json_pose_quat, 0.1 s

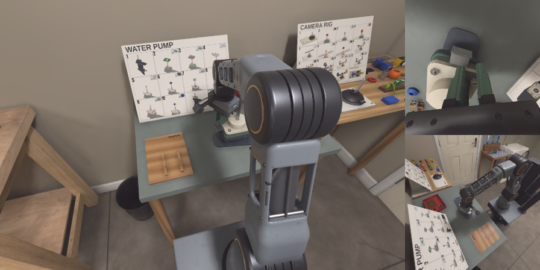R 497 -47 98, 0 0 -100, 87 50 0, 15. Base. Head -14 49. Camera 16 147 590, 64 -16 -75, -25 -97 0
{"arm": {"position": [0.497, -0.047, 0.098], "rotation": [0.002, 0.502, 0.865, 0.000], "gripper": 0.015}, "base": [0.000, 0.000, 0.000], "head": [-0.249, 0.848]}

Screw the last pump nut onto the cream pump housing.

{"arm": {"position": [0.496, -0.047, 0.098], "rotation": [0.001, 0.486, 0.874, 0.000], "gripper": 0.000}}
